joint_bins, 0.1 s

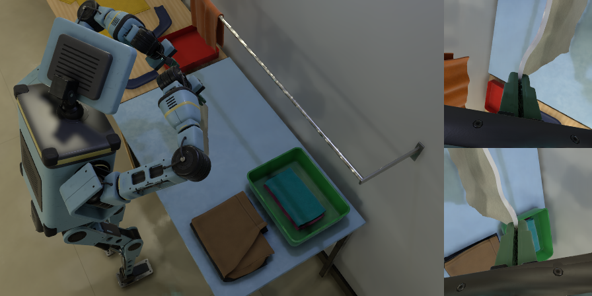R joints 136 29 -89 107 86 -90 -12, 505 -94 453, 52 0 -85, 85 0 52, 3. L joints 133 34 -86 109 84 -91 -15, 505 120 450, 52 -1 -85, -85 0 -52, 3. Torso joints 466. Base. Camera 47 -1034 1730, 27 47 -84, 86 -51 -1

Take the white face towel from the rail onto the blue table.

126 130 126 135 121 131 134 1 130 129 122 133 125 133 133 1 127 128 128 128
